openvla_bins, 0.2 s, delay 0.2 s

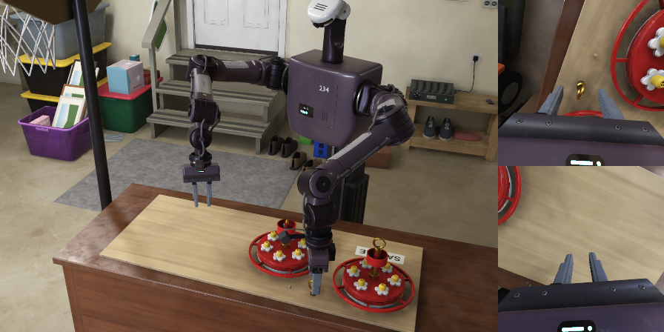R -144 112 1618, 2 96 27, -99 6 -13, 28. L 173 302 1372, -1 89 46, 3 -46 89, 61. Base. Camera 954, 1 -89 -46

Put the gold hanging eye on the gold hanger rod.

128 128 128 128 128 128 64 128 134 131 128 128 128 93 128 128 128
